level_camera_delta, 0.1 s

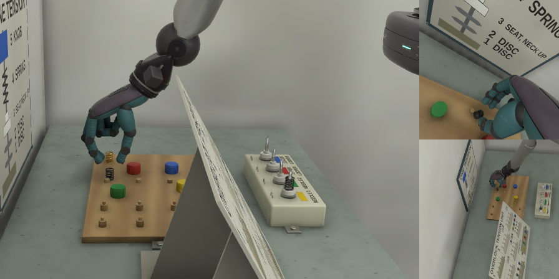R -160 377 1054, 0 100 0, -100 0 5, 23, tips 15 28 125, 24 65 126, 6 66 126, -10 40 66, -21 39 59. Base. Camera 423, 2 30 95, 100 -5 0

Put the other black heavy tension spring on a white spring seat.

R501514501500500500500t500500500i500500500m500500500r500500499l500500500 B500500500
